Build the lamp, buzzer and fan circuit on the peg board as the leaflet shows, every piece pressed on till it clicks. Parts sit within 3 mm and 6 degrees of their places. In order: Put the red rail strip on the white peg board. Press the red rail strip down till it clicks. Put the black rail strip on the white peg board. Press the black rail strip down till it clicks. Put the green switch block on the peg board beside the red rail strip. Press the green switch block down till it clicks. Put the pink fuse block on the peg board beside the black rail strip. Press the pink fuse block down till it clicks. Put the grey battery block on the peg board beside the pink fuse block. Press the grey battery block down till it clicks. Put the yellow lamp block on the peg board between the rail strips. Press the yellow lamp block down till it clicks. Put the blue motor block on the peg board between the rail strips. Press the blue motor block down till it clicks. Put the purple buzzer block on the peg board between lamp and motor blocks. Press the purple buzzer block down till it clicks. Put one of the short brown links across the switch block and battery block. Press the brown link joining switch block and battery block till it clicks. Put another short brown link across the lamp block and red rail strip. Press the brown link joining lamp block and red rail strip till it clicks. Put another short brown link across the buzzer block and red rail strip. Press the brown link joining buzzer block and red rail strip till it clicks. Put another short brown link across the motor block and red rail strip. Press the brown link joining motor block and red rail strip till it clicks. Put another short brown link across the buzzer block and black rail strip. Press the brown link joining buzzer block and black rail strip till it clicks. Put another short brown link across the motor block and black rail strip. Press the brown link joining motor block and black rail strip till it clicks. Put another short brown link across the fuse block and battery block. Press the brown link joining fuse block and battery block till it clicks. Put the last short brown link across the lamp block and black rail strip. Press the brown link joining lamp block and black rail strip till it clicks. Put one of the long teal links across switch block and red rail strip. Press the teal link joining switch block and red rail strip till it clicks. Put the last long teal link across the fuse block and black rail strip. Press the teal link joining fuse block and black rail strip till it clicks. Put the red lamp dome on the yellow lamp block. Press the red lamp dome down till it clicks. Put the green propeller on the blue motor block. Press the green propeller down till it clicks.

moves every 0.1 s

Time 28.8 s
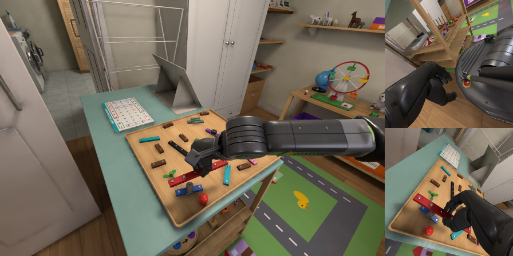C535 R510596327499600501452499588015t515530624i523560625m506560625r490543556l478542551e601542300 L443706187514598510477513404031t515477624i521430626m504430625r488429622l472427609e438594126 E481525

B501559476
B501557477
B501552479
B501549481
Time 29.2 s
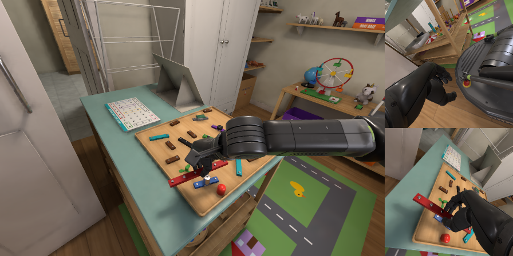C535 R510596327499600501452499588015t515530624i523560625m506560625r490543556l478542551e600542298 L443706187514598510477513404031t515477624i521430626m504430625r488429622l472427609e435594126 E481525

B501544482
B501539484
B501534486
B500529488
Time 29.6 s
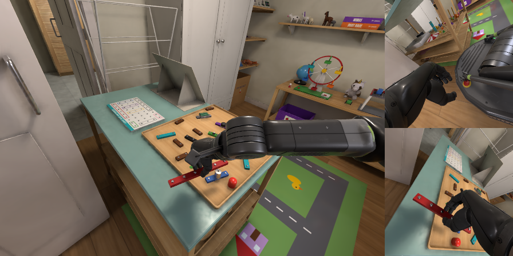C535 R510596327499600501452499588015t515530624i523560625m506560625r490543556l478542551e602542300 L443706187514598510477513404031t515477624i521430626m504430625r488429622l472427609e439594126 E481525

B500523491
B500518493
B500513495
B500507497
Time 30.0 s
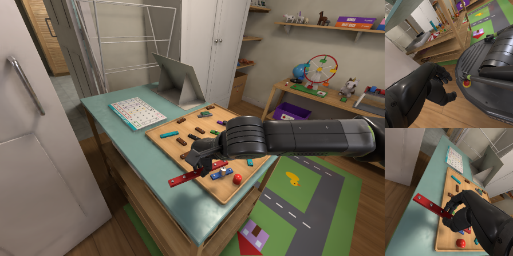C535 R510596327499600501452499588015t515530624i523560625m506560625r490543556l478542551e601542299 L444706187514598510477513404031t515477624i521430626m504430625r488429622l472427609e438594126 E481525

hold
hold
hold
hold
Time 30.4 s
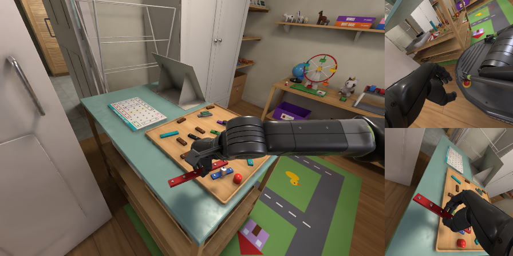C535 R510597327499600501452499588015t515530624i523560625m506560625r490543556l478542551e601542299 L443706187514599510477513404031t515477624i521430626m504430625r488429622l472427609e438594126 E481525

hold
hold
B505504500
B513511499
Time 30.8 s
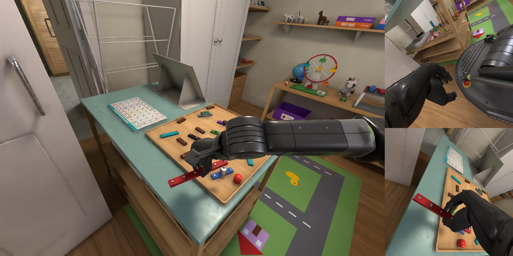C535 R510596327499600501452499588015t515530624i523560625m506560625r490543556l478542551e601542300 L443706187514599510477513404031t515477624i521430626m504430625r488429622l472427609e438594126 E481525

B524519498
B534526497
B541532497
B546536496
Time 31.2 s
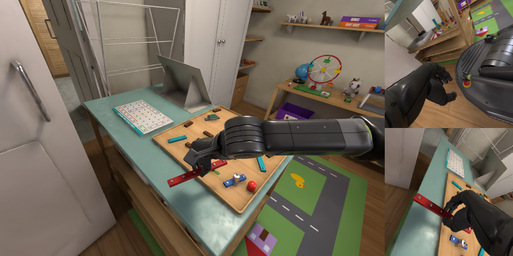C535 R509597327499600501452499588015t515530624i523560625m506560625r490543556l478542551e600542300 L443706187514599510477513404031t515477624i521430626m504430625r488429622l472427609e437594126 E481525

B549538496
B550539496
B549538496
B545535497
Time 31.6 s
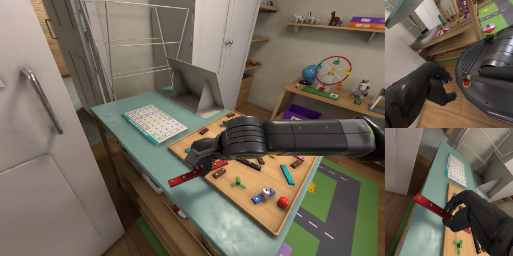C535 R510597327499600501452499588015t515530624i523560625m506560625r490543556l478542551e601542299 L443706187514598510477513404031t515477624i521430626m504430625r488429622l472427609e438594126 E481525

B538530497
B531524498
B521516498
B510508499
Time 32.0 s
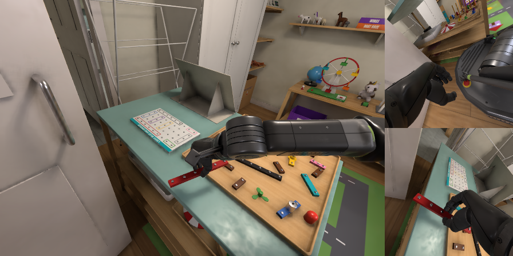C535 R510597326500600500452500588015t515530624i523560625m506560625r490543556l478542551e602542299 L444706186515598510477513404031t515477624i521430626m504430625r488429622l472427609e438594126 E481525

B505504499
B509506497
B520511494
B530518491
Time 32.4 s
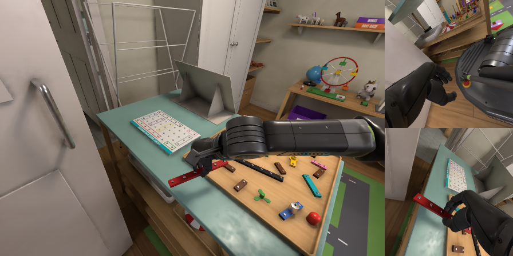C535 R509596327499600501452498588015t515530624i523560625m506560625r490543556l478542551e599542301 L442706187514599510477513404031t515477624i521430626m504430625r488429622l472427609e436594128 E481525

B540524489
B546528486
B551530485
B555532483
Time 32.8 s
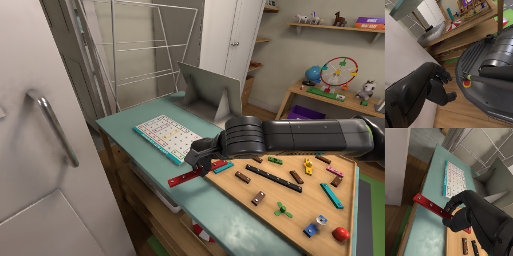C535 R510597327499600501452499588015t515530624i523560625m506560625r490543556l478542551e601542300 L443706187514599510477513404031t515477624i521430626m504430625r488429622l472427609e438594126 E481525

B556533483
B556533483
B554532484
B550529485
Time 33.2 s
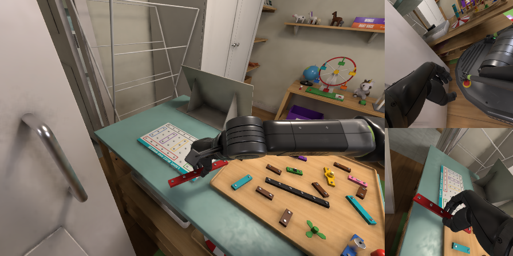C535 R510597327499600501452499588015t515530624i523560625m506560625r490543556l478542551e600542301 L443706187514598510477513404031t515477624i521430626m504430625r488429622l472427609e436594128 E481525

B545526486
B538522489
B531518491
B520513494
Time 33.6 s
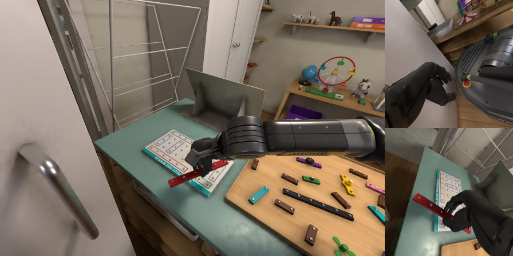C535 R510597326500600500452499588015t515530624i523560625m506560625r490543556l478542551e602542299 L444706186514598510477513404031t515477624i521430626m504430625r488429622l472427609e439594125 E481525

B510506497
hold
hold
hold
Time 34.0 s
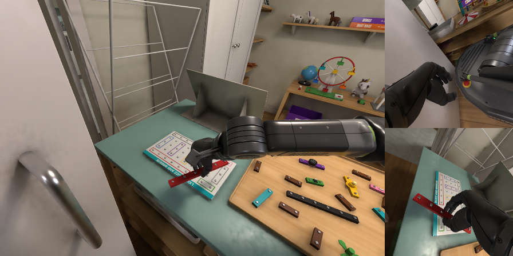C535 R510596327499600501452499588015t515530624i523560625m506560625r490543556l478542551e601542299 L443706187514599510477513404031t515477624i521430626m504430625r488429622l472427609e438594126 E481525

hold
hold
hold
hold
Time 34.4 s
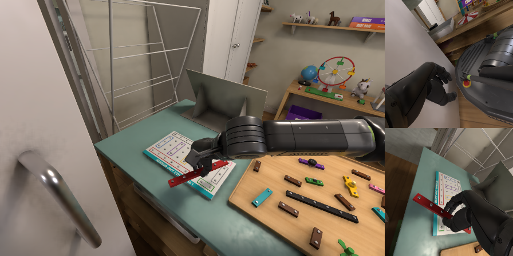C535 R510597327499600501452499588015t515530624i523560625m506560625r490543556l478542551e601542299 L443706187514598510477513404031t515477624i521430626m504430625r488429622l472427609e438594126 E481525

hold
E489504
E464513
E433524
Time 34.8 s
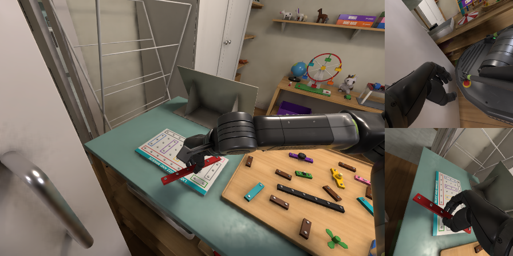C536 R502596327499600501445499584015t515530624i523560625m506560625r490543556l478542551e595542307 L446705183513598511484513402031t515477624i521430626m504430625r488429622l472427609e446593122 E477526

E412531
E411532
E433524
hold
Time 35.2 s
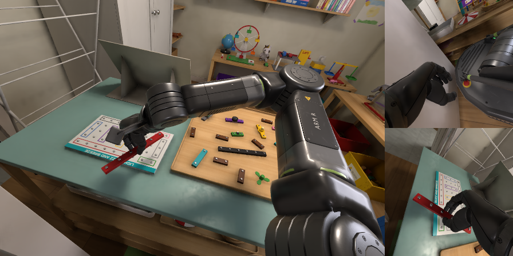C541 R466594324499600500420499561015t515530624i523560625m506560625r490543556l478542551e561540336 L462703168509599515518513402031t515477624i521430626m504430625r488429622l472427609e483591111 E457533

hold
hold
hold
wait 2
R498500501500501500500
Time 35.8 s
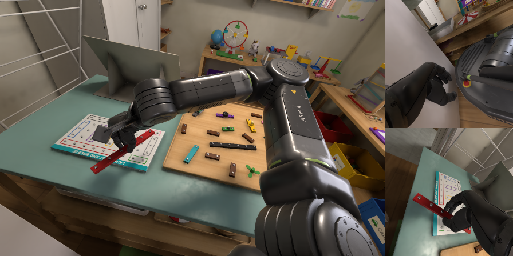C541 R463594323499600500419499558015t515530624i523560625m506560625r490543556l478542551e557539338 L464703167508599515521513403031t515477624i521430626m504430625r488429622l472427609e487591111 E455534

R492501503500505499500
R483503506500511499500
R472506510500519499500
R465508513499526500500
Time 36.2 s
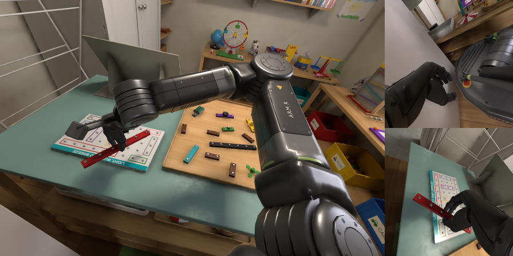C541 R457595325500600500428500569015t515530624i523560625m506560625r490543556l478542551e547538339 L464703167508599515521513403031t515477624i521430626m504430625r488429622l472427609e486591111 E455534

R459509515500531500500e437495497
R458509516500533500500e435496492
R460509515500534500500e437499488
R465508513500534500500
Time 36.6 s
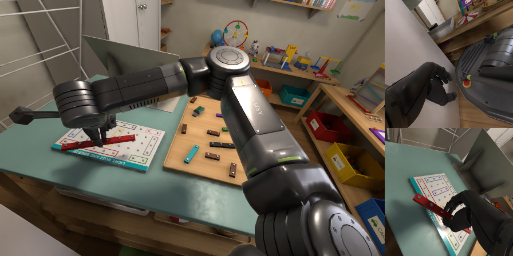C541 R439599332500600499472501596015t515530624i523560625m506560625r490543556l478542551e522537336 L465703167508599515521513403031t515477624i521430626m504430625r488429622l472427609e487591111 E455534

R467508512501534500500
R469509512501531500500
R470512512500523500500
R472516511500516500500
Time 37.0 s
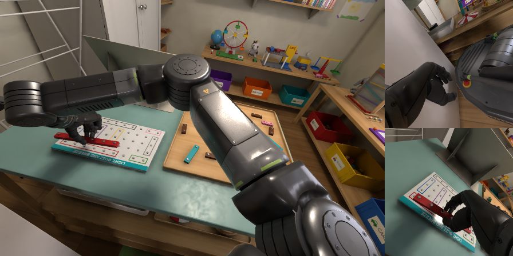C541 R426604336501600499511501599015t515530624i523560625m506560625r490543556l478542551e501542329 L465703167509598515521513403031t515477624i521430626m504430625r488429622l472427609e487591111 E455534

R482517508
R492516504501503501500
R499510503
hold
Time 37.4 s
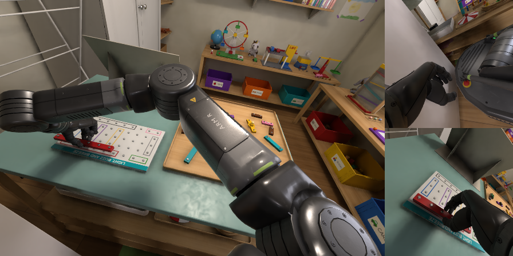C541 R422610338500600500516500599015t515530624i523560625m506560625r490543556l478542551e495547325 L465703167509598515521513403031t515477624i521430626m504430625r488429622l472427609e487591111 E455534

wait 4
R501499500
hold
R501499500
hold
hold
R503505505500501500500e502499501
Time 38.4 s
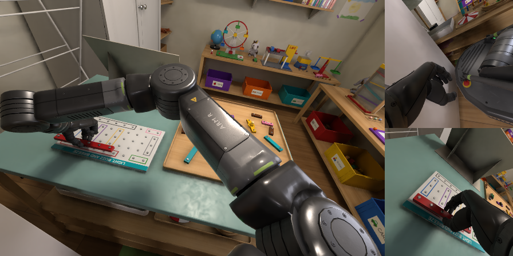C541 R422610338500600500516500599015t515530624i523560625m506560625r490543556l478542551e495547326 L465703167509598515521513403031t515477624i521430626m504430625r488429622l472427609e487591111 E455534

R504510509500502500500
R503512508
R501511503
R501508501
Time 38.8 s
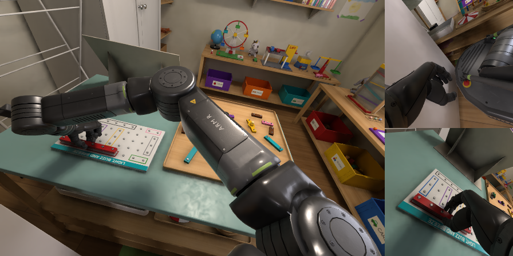C541 R424614340500600500518500598015t515530624i523560625m506560625r490543556l478542551e496548326 L465703167509598515521513403031t515477624i521430626m504430625r488429622l472427609e487591110 E455534

R500505500
R500504500
R500504500
R501504501
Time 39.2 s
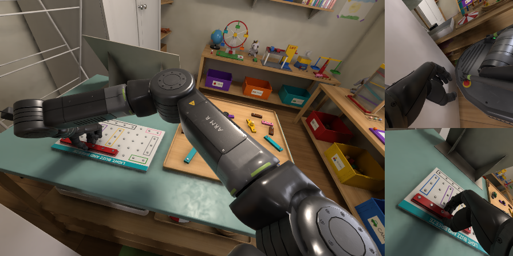C541 R423616340500600500518500598014t515530624i523560625m506560625r490543556l478542551e495550326 L465703167509598515521513403031t515477624i521430626m504430625r488429622l472427609e487591111 E455534

R501504501
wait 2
R501502501t501511497i499494498m500495498
R501500501t501500500i500500501m500499500
Rt500499500i500501500m500501500
Rt500499500i500502500m500502500
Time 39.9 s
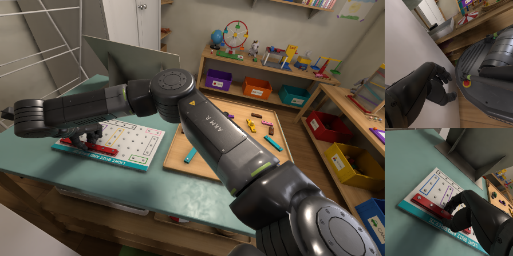C541 R423616340500600500518500598017t515528624i523560626m507560625r490543556l478542551e495550326 L465703167509598515521513403031t515477624i521430626m504430625r488429622l472427609e487591111 E455534

R500500500t500499500i500502500m500503500
Rt500498500i500503500m500503500
Rt500497500
Rt500499500i500503500m500503500r500499502l500499501
Rt500501500l500498503
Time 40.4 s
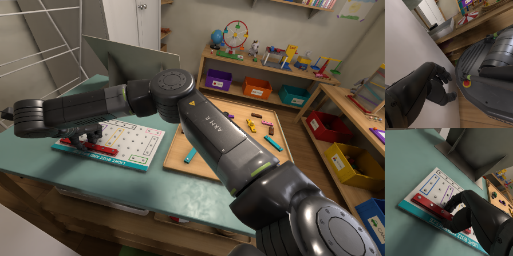C541 R423616340500600500518500598024t515526624i523564625m507564625r490543557l478542551e495550326 L465703167509598515521513403031t515477624i521430626m504430625r488429622l472427609e487591111 E455534

R501498501t500499500i500504500m500504500r500498506l501498506
R501493500t500499500r500499504l500499504
R500488498l500500502
R499489493r500500502l500500502
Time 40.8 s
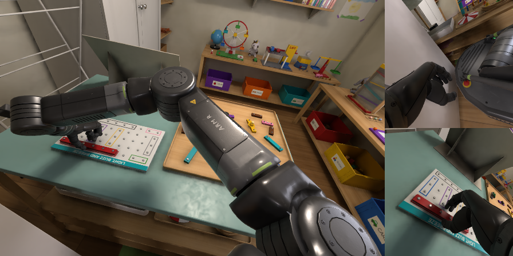C541 R423613339500600500518500598028t515525624i523568625m507568625r490541562l478540556e496549326 L465703167509598515521513403031t515477624i521430626m504430625r488429622l472427609e487591110 E455534

R499493489
R499498488r500500502
R499500491r500500502l501500501
R499502495r500500502l501500501
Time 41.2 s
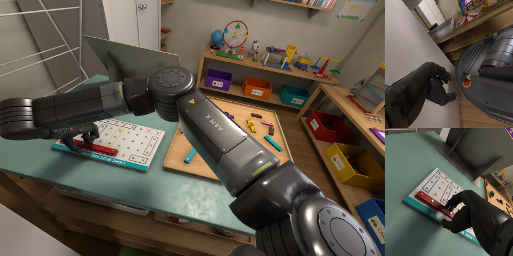C541 R423612335500600500518500598028t515525624i523568625m507568625r490541564l478540558e494548325 L465703167509598515521513403031t515477624i521430626m504430625r488429622l472427609e487591111 E455534

R500503498
R501505500r500499501l500499501
R501507500e499501499
R501509501r500500501e499502499
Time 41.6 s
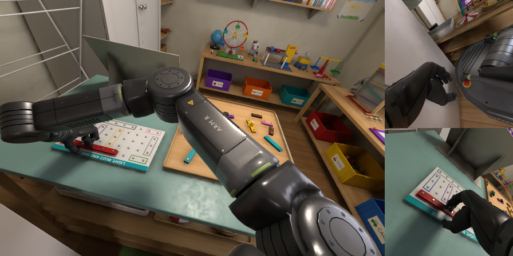C541 R422614335500600501518499598028t515525624i523568625m507568625r490540566l479539559e494549325 L464703168508598515521513403031t515477624i521430626m504430625r488429622l472427609e487591111 E455534

R501513500i501501500e498505499
R500516500m500501501
R500517500i501502501m500502501
R500517499i501503502
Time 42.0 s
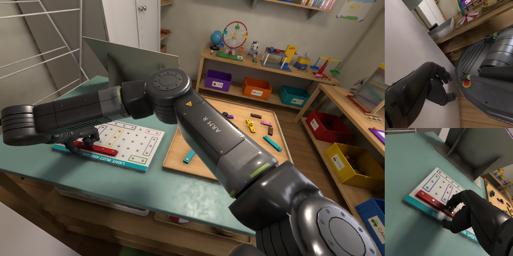C541 R422615336499600503518497598026t515525624i523566624m506566624r490540566l479539559e493549325 L464704168508598515521513403031t515477624i521430626m504430625r488429622l472427609e486592112 E455534

Ri501504502m500504502
R501516499i501505502m500505503
hold
Ri501505502
Ri502506502m499506503
R501510499
R501500499i502507502
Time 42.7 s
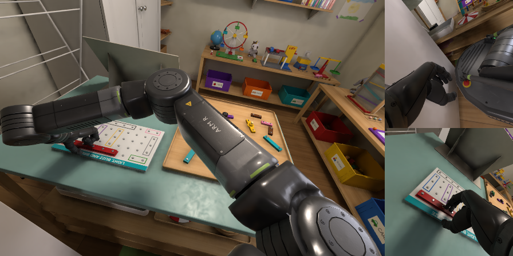C541 R422615336499600503518497598027t515525624i523567624m506567624r490540566l479539559e492549325 L464704168508598515521513403031t515477624i521430626m504430625r488429622l472427609e486591112 E455534

R502489500t500499500i502507502m500507503
R504479501
R516473503i499499500m501500500
R536476506499499500500i499496499m500496498e535481519
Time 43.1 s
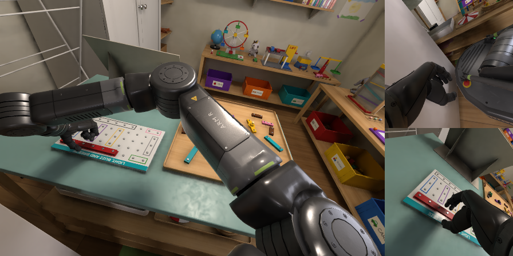C541 R425607335500600501518499598034t515524624i525574627m506574627r490540566l479539559e497545326 L465703167509598515521513403031t515477624i521430626m504430625r488429622l472427609e487591111 E455534

R554483511499498500500i499496499e551481525
R564492513499497500500
R568497514500496500500
R567501513500496499500
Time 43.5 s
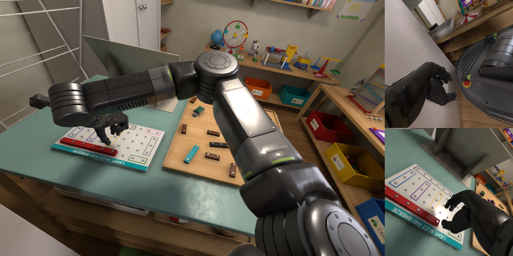C541 R449603340499600500514500599031t515524624i524570626m506570625r490540566l479539559e520540336 L464703167508598515521513403031t515477624i521430626m504430625r488429622l472427609e487591111 E455534

R567501513500497499500e570500512
R566501512499497499500e569501505
R565500512499497500500e573505499
R566500512500497499500e576509493
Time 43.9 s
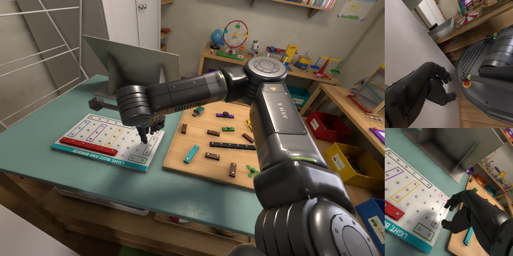C541 R473603344500600500509500600031t515524624i524570626m506570625r490540566l479539559e550541339 L464703167508598515521513403031t515477624i521430626m504430625r488429622l472427609e487591110 E455534

R567500513500497499500e577514485
R566500513500498499500e577519477
R566500513500498500500
R567500512500497500500
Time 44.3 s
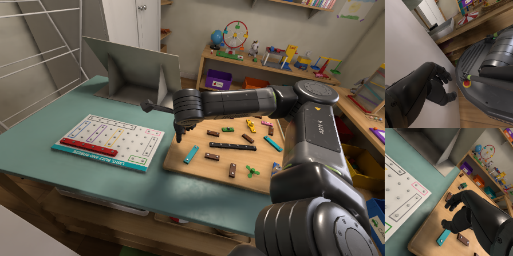C541 R504603350499600500505500600031t515524624i524570626m506570625r490540566l479539559e582549330 L464703168508598515521513403031t515477624i521430626m504430625r488429622l472427609e486592111 E455534

R567501512500497499500
R565500513500497499500e558535444
R565500513500497499500e550538440
R566500513500497499500e542537437
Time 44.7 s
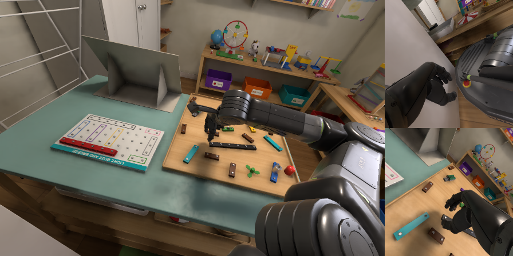C541 R528603354500600500501500600031t515524624i524570626m506570625r490540566l479539559e607563308 L464703167508599515521513403031t515477624i521430626m504430625r488429622l472427609e486591111 E455534

R561500511500497499500e530528443
R553502509e520521453
R540505507500498500500
R525509505
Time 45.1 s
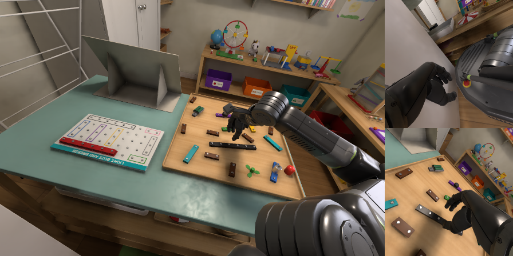C541 R554604359499600500497500600031t515524624i524570626m506570625r490540566l479539559e616572288 L464703168508599515521513403031t515477624i521430626m504430625r488429622l472427609e486591111 E455534

R512508503
R504504501
hold
hold
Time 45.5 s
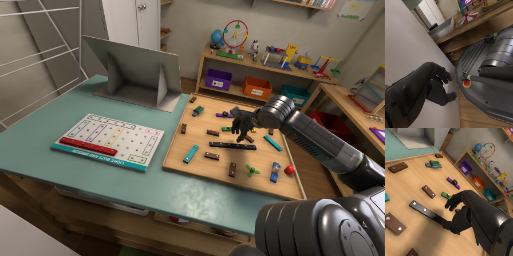C541 R557606360499600500496500600031t515524624i524570626m506570625r490540566l479539559e618573285 L464703168508599515521513403031t515477624i521430626m504430625r488429622l472427609e486591111 E455534

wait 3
R497500500
R496500500
R497499500
hold
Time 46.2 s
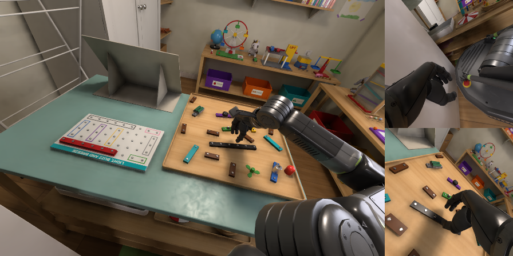C541 R557606359500600500496500600031t515524624i524570626m506570625r490540566l479539559e617572285 L464703167508599515521513403031t515477624i521430626m504430625r488429622l472427609e486591111 E455534

hold
hold
R499505498500501499500
R500512496
R500519496
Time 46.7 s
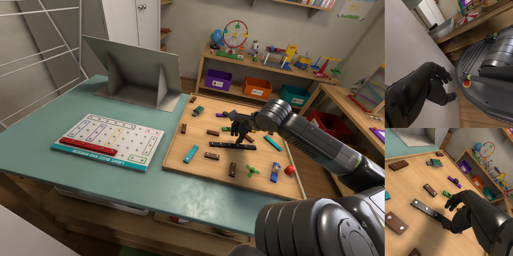C541 R557610358500600500497500600031t515524624i524570626m506570625r490540566l479539559e618572285 L464703168508599515521513403031t515477624i521430626m504430625r488429622l472427609e486591111 E455534

R500522497e501505492
R499519499
R499514500t500502500i500496500m500497500
R499509500t500504500i500494500m500495500
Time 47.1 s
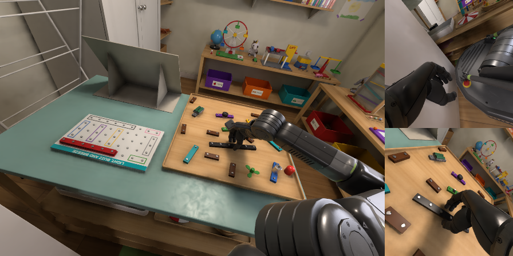C541 R557617358500600500497500600028t515525624i524568626m506568625r490540566l479539559e618574283 L464703168508599515521513403031t515477624i521430626m504430625r488429622l472427609e486591111 E455534

R499504500t500504500i500494500m500495500
Rt500504500i500494500m500495500
Rt500504500i500494500m500495500
Rt500504500i500493500m500495500
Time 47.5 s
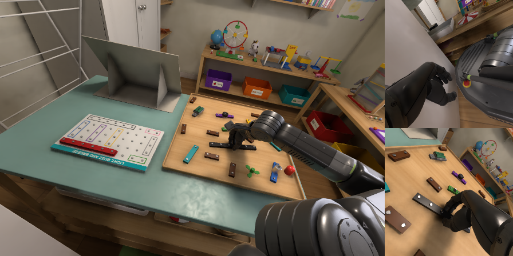C541 R557618358500600500497500600018t515529625i524561626m506562626r490540566l479539559e618574283 L464703168508599515521513403031t515477624i521430626m504430625r488429622l472427609e486591111 E455534

Rt500499500i499499499m500495500
Rt500502500i499496499m500499500
Rt501512497i498493498m500497498r500500499l500500499
Rt502521494i498490497m500494496r500500497l501500497
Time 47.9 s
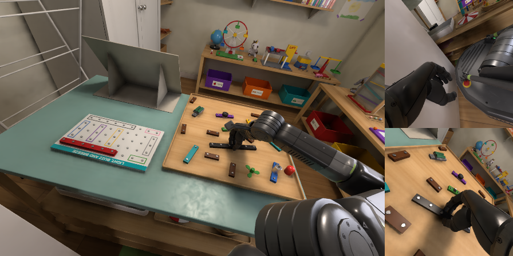C541 R557618358500600500497500600017t515528625i524560626m506560626r490540566l478539559e618574283 L464703168508599515521513403031t515477624i521430626m504430625r488429622l472427609e486591111 E455534

Rt503526491i498487495m500490495
Rt503524491r500500497l501501497
Ri498487495m499489495r500500497l501501497
hold
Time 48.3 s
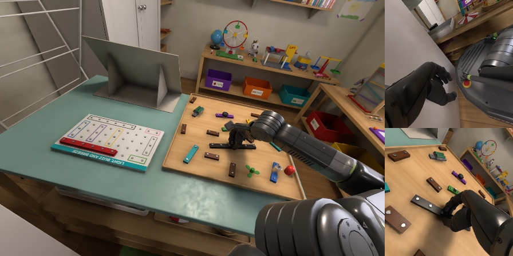C541 R557618358500600500497500600014t514530624i524559626m506560625r491540562l479540555e618574283 L464703168508599515521513403031t515477624i521430626m504430625r488429622l472427609e486591111 E455534

R498494500r500500497l500500498
R498483500
R490472501r499500497l500500498
R474463504e491493529
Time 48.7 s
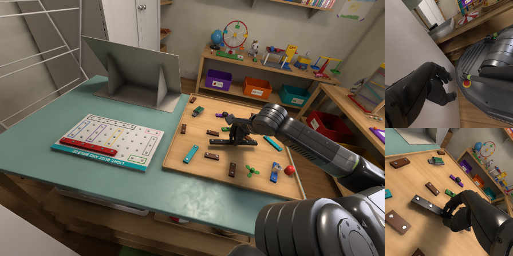C541 R555610358500600500497500600014t514530624i524559626m506560625r490540559l479540553e618572285 L464703168508599515521513403031t515477624i521430626m504430625r488429622l472427609e486591111 E455534

R455468506500502500500e484485547
R441480508500504500500r500501498l500501499e474476560
R434493509500505500500e463468565
R431498510500505500500
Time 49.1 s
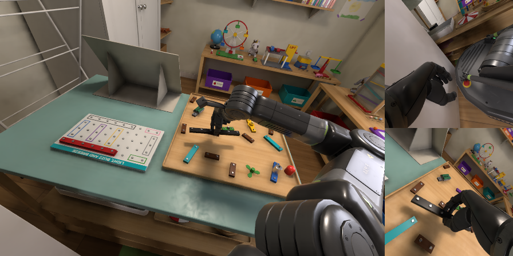C541 R531603362500600500502500600014t514530624i524559626m506560625r490541557l478541551e607563307 L464703167508599515521513403031t515477624i521430626m504430625r488429622l472427609e486591110 E455534

R432499509500505500500
R431499509500504500500r500502499l500501499
R431499509500504500500e434469545
R431499509500504500500e432472536
